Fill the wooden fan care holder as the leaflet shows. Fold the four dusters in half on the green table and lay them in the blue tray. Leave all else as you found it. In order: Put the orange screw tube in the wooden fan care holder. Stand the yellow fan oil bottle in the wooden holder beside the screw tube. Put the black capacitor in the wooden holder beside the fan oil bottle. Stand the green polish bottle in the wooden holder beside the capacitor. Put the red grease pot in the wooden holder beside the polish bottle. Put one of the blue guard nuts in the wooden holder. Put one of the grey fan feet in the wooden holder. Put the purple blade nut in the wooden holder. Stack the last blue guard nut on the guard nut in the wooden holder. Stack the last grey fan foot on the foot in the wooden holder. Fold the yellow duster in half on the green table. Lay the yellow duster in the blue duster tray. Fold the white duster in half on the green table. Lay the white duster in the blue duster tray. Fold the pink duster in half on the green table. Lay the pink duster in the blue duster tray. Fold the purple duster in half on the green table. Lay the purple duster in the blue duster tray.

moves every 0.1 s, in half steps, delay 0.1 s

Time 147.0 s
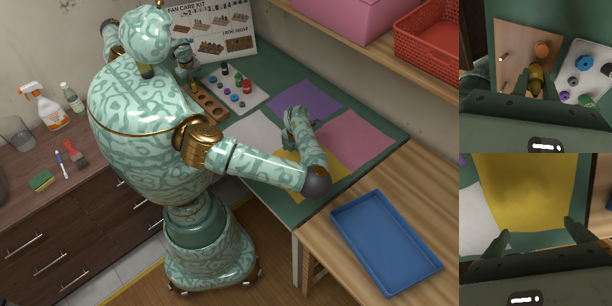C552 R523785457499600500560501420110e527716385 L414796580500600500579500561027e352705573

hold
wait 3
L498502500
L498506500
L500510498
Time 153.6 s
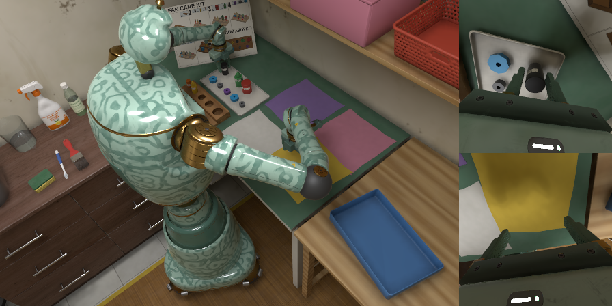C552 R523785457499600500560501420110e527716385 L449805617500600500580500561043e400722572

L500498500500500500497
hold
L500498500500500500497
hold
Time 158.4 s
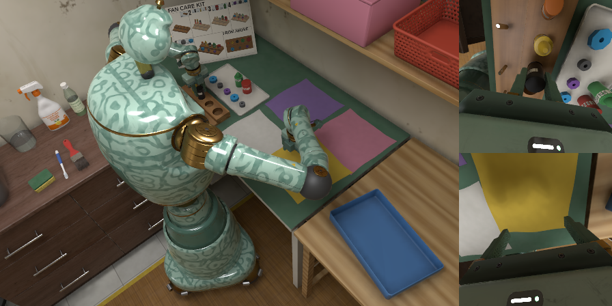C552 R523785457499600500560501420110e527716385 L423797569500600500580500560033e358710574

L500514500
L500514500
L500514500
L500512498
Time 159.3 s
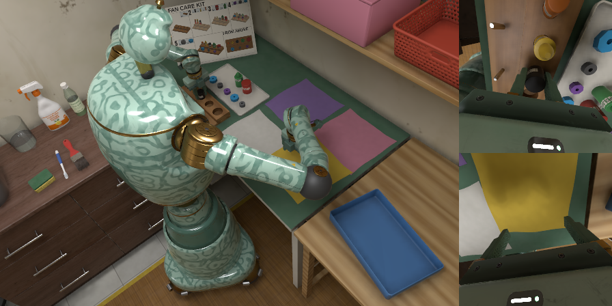C552 R523785457499600500560501420110e527716385 L423802569500600500580500560033e359713573

hold
hold
hold
hold
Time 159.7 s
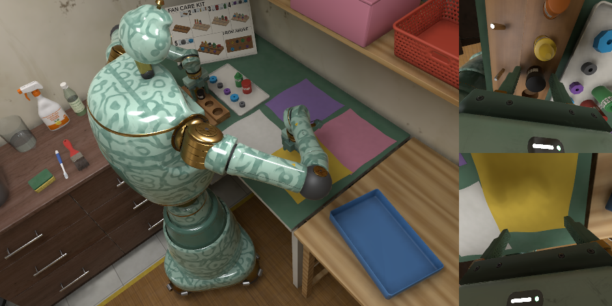C552 R523785457499600500560501420110e527716385 L422802569500600500580500560058e359712573

hold
L500480500
L500458500
L500436500
L504426501
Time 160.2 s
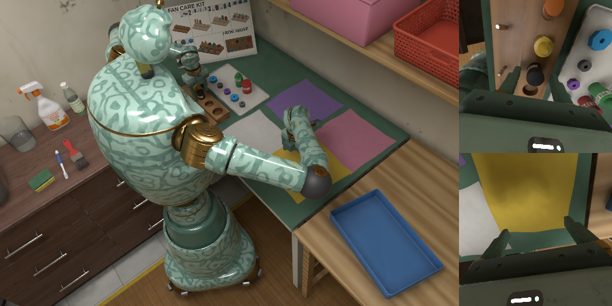C552 R523785457499600500560501420110e527716385 L422796569500600500580500560058e358710574

L517436509
L536456518500500500503
L556478529
L569492537
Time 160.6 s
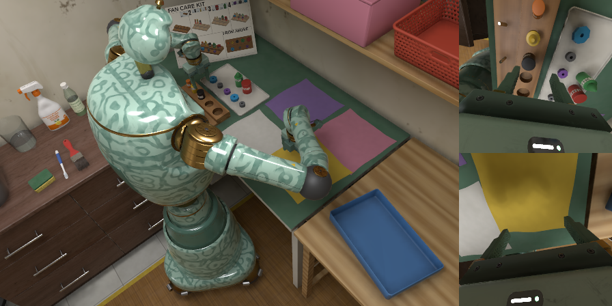C552 R523785457500600500560501420110e527716385 L428784572501600501580499560061e358707575

L573498539
L575500538
L575500538e573508509
L575498540500498500503
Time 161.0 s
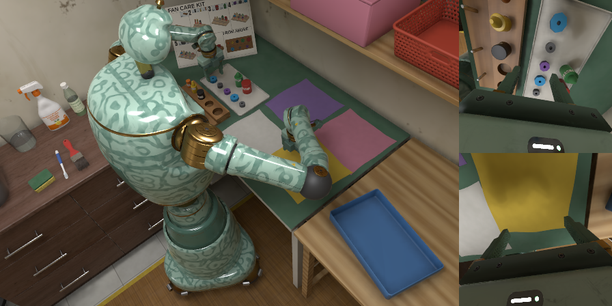C552 R523785457500600500560501420110e527716385 L444784580500600500580500560061e372711577

L573498539
L571500537500500498503
L569506537
L562516534
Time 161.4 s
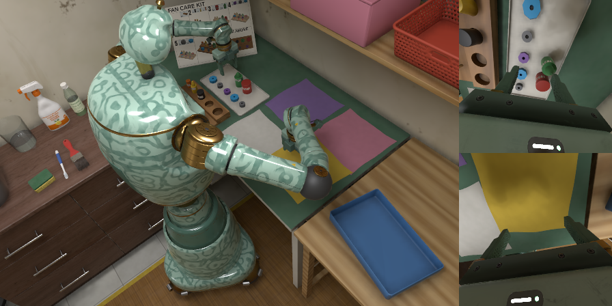C552 R523785457500600500560501420110e528716385 L460784589500600499580500560066e389712577

L539540520
L517564509
L502572502
L498568500
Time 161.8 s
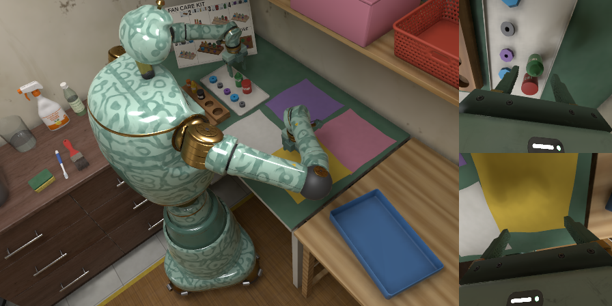C552 R523785457500600500560501420110e528716385 L468794593500600499580500560066e401717574

L498556498
L498538500
L498518500
hold
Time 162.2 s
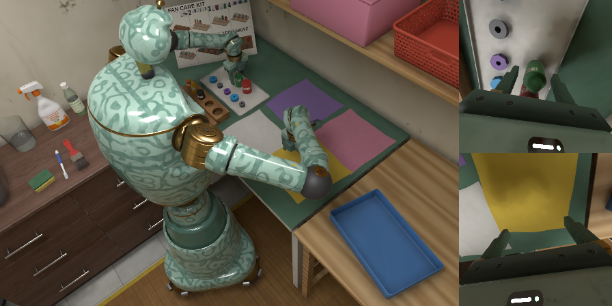C552 R523785457499600500560501420110e528716385 L467804593501600500580500560066e404723571

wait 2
L500500500
L500500500500500500497
hold
L498498500500500500497
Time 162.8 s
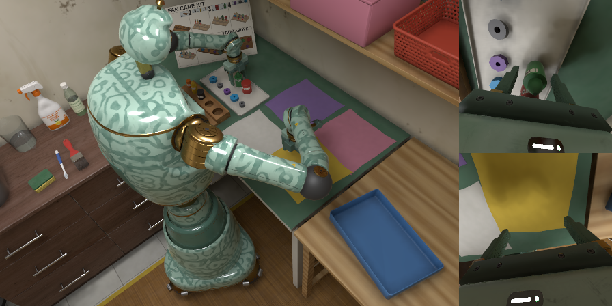C552 R523785457499600500560501420110e528716385 L467805593501600500580499560063e404723571

hold
L500498500500500500497
hold
L500500498500500500497
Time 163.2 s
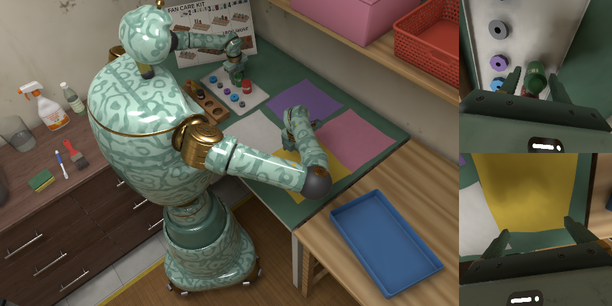C552 R523785457499600500560501420110e528716385 L467804593501600500580499560057e404723571

hold
L498500500500500500497
hold
L500498500500500500497
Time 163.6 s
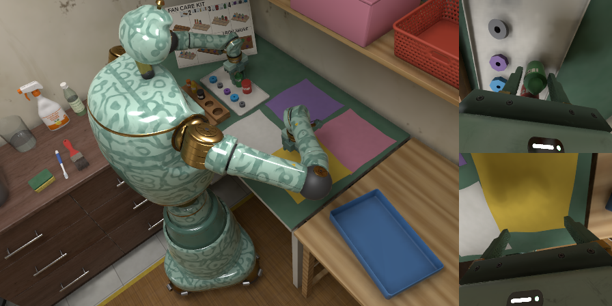C552 R523785457499600500560501420110e528716385 L467805593501600500580500560051e404723571

hold
L500498500500500500497
hold
L498500500500500500497
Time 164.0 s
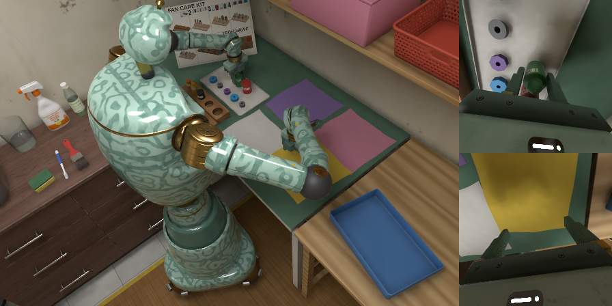C552 R523785457499600500560501420110e528716385 L467804593501600500580500560045e404723571

hold
L500500498500500500497
L500498498
L500498500500500500497
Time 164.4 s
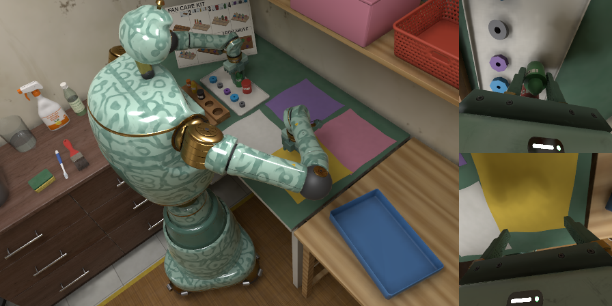C552 R523785457499600500560501420110e528716385 L467805593501600500580500560040e404723571

hold
L500498500500500500497
hold
L498498500500500500497
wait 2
L500500498
hold
L500490500
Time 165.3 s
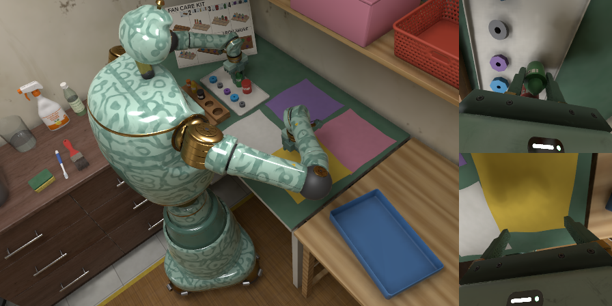C552 R523785457499600500560501420110e528716385 L467805593500600500580500560039e404723571

L500472500
L498454500
L496438497502498500500
L490438488
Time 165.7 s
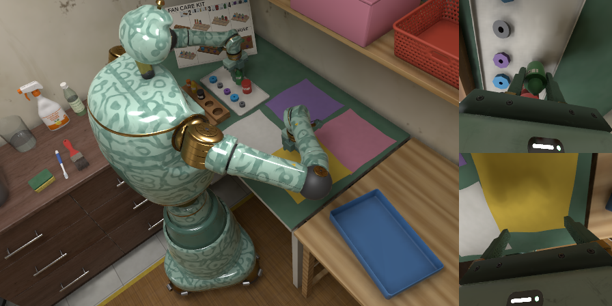C552 R523785457499600500560501420110e528716385 L467799593500600500580500560039e402720572

L477454476
L463476464
L455490453
L450498446
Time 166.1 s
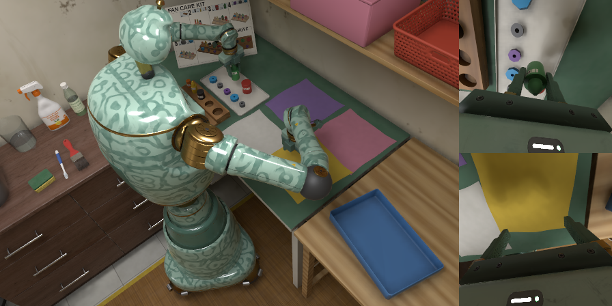C552 R523785457499600500560501420110e528716385 L463790588501600501579499561039e394715576

L446500443
L446500445
L448500446
L448500446
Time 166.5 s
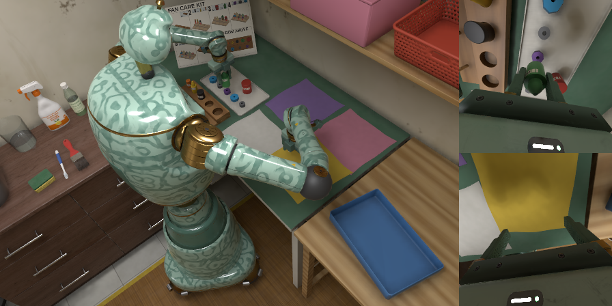C552 R523785457499600500560501420110e528716385 L451789576501600501579499561039e382714577

L448500446
L446500445
L448500446
L455506453
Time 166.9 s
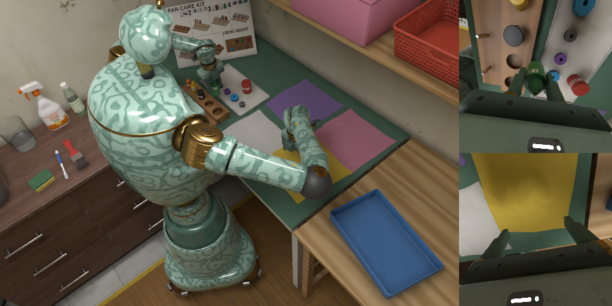C552 R523785457499600500560501420110e528716385 L440789565501600501579499561039e372713576

L465516464
L479524477
L491528491
L498522498
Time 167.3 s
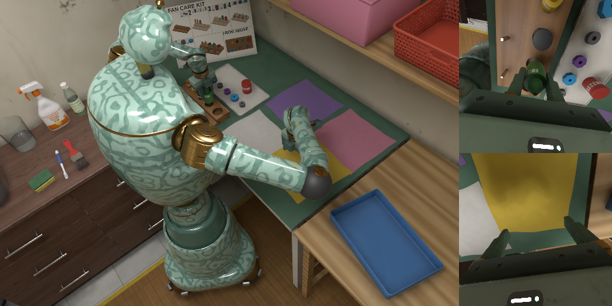C552 R523785457499600500560501420110e528716385 L432793557500600501579499561039e367713575

L500510500
hold
hold
hold
hold
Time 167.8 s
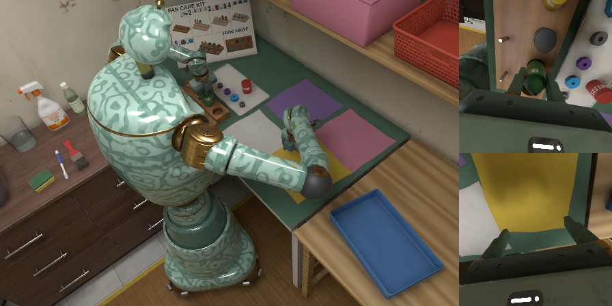C552 R523785457499600500560501420110e528716385 L432796557500600501579499561039e368715575

L498500502
hold
L498500502
hold
hold
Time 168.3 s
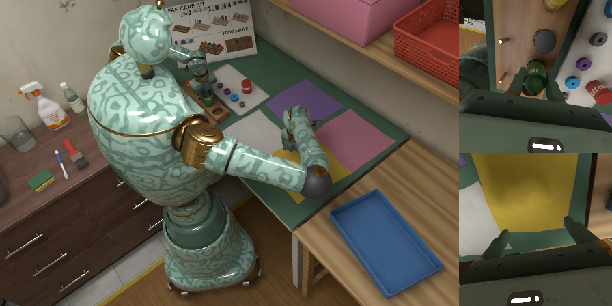C552 R523785457499600500560501420110e528716385 L432796557500600501579500561039e367715575

hold
L500502500
L500506500
L500510500
L500512500
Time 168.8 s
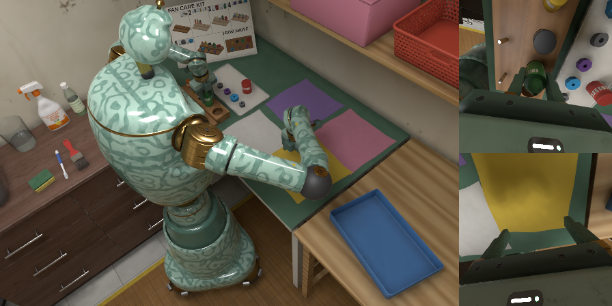C552 R523785457499600500560501420110e528716385 L432797557500600501579500561039e368715575

L500514500
L498516498
L498514498
L500512500
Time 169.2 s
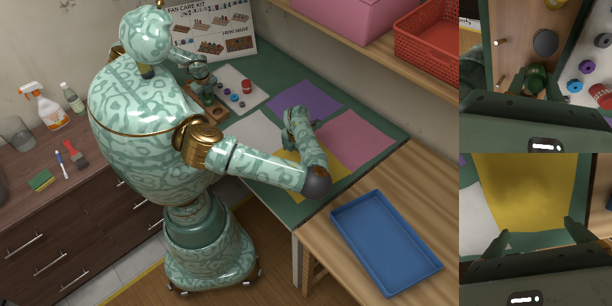C552 R523785457499600500560501420110e528716385 L432800557500600500579500561039e368717575

hold
hold
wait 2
L500500500500500500524
hold
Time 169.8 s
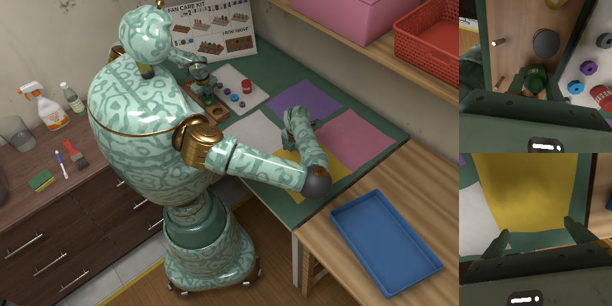C552 R523785457499600500560501420110e528716385 L432802557500600501579499561039e369717574

hold
hold
hold
hold
L498478500
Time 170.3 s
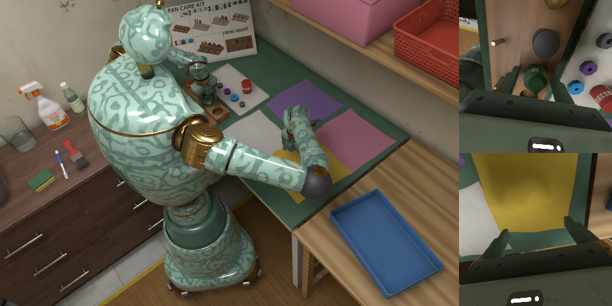C552 R523785457499600500560501420110e528716385 L432802557500600500579500561063e369718574

L498456500
L500434500
L502422500
L515428508
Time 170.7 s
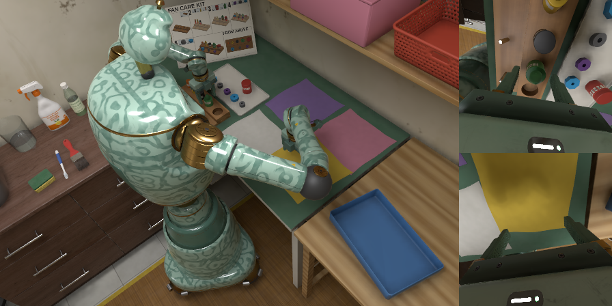C552 R523785457499600500560501420110e528716385 L432791557500600501579499561063e366712576

L530448515500502502503
L552472528
L569490537
L577498540
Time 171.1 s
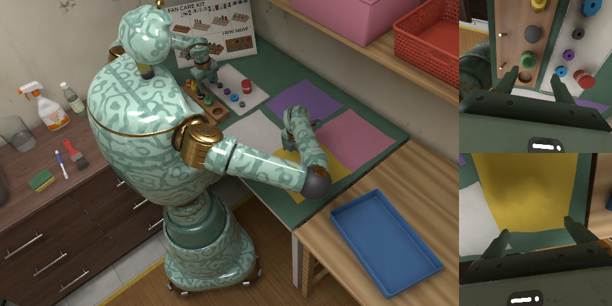C552 R523785457500600500560501420110e528716385 L440782562500600500580500560066e374711577

L577500540
L575500540
L577498542500500498503
L579498542
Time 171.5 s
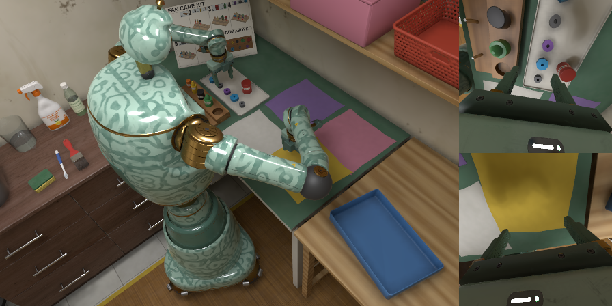C552 R523785457500600500560501420110e528716385 L457782571499600500580501560069e389713577

L577500540
L569508537
L558520531
L535546520
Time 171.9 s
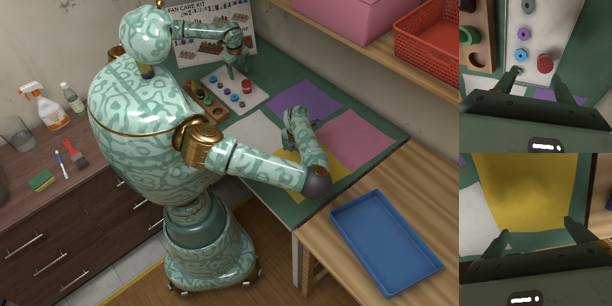C552 R523785457500600500560501420110e528716385 L471782578500600500580501560069e401713575

L513572508500500500500
L500580502
L498572502
L498556500
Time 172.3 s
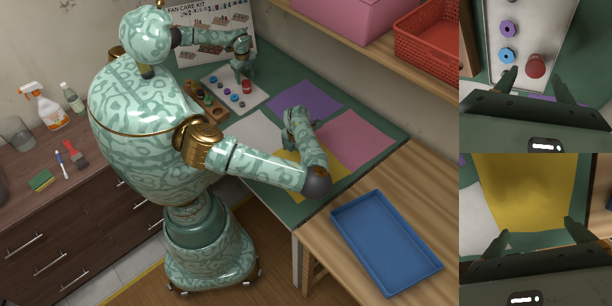C552 R523785457500600500560501420110e528716385 L476795581499600499580501560069e409720570

L498540498
L498522498
hold
hold
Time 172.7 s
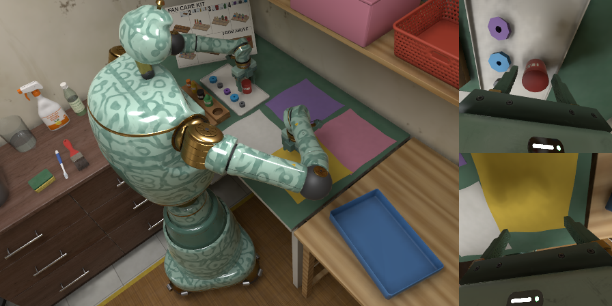C552 R523785457499600500560501420110e528716385 L476804581499600499580501560069e410724568

hold
hold
L498498500500500500497
hold
L500500500500500500497
